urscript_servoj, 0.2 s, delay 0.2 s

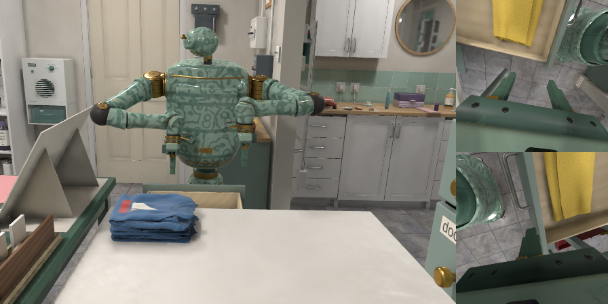R joints 80 39 -108 143 78 -109 53, 306 -137 816, 24 0 -97, 97 1 24, 0. L joints 92 43 -91 123 116 -107 24, 404 155 900, -1 1 -100, -100 0 1, 65. Torso joints 278. Base. Camera 1900 22 1346, -96 4 -26, 4 100 3
servoj([1.3899, 0.6781, -1.8800, 2.4977, 1.3658, -1.9053, 0.9295]) # right
rq_move(255) # right
servoj([1.6118, 0.7470, -1.5896, 2.1463, 2.0294, -1.8684, 0.4229]) # left
rq_move(104) # left
set_torso([0.278])
set_base([0.000, 0.000, 0.0000])

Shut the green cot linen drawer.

servoj([1.3464, 0.6772, -1.8927, 2.4580, 1.3008, -1.8763, 0.8958]) # right
set_base([0.000, 0.000, -0.0001])
